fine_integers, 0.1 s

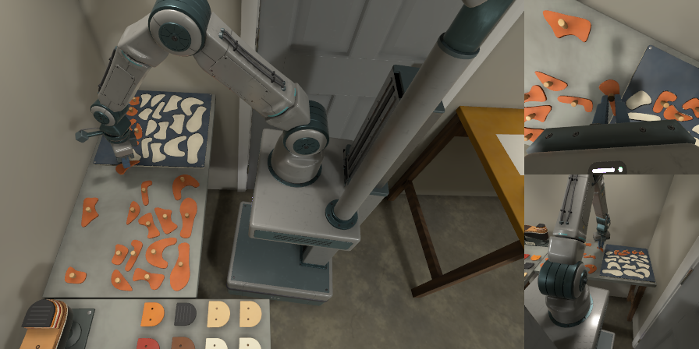R 586 29 869, 9 7 -99, 58 -81 0, 11. Base. Camera 159 539 1687, -1 -55 -84, -99 -11 8
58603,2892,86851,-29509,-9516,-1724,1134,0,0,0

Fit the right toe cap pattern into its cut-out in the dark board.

59073,285,86860,-30310,-6935,-1776,4,1,0,-2
